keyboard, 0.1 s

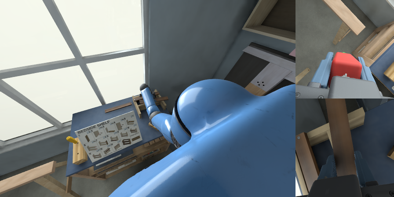R 65 763 666, 43 88 19, 19 12 -97, 39. L -776 592 -59, -30 93 19, 54 0 84, 46. Base. Head -43 48. Camera 1759, 0 75 66, 100 0 0

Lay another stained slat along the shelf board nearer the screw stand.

R> x10 L> x10 B -3 -5 -0.3
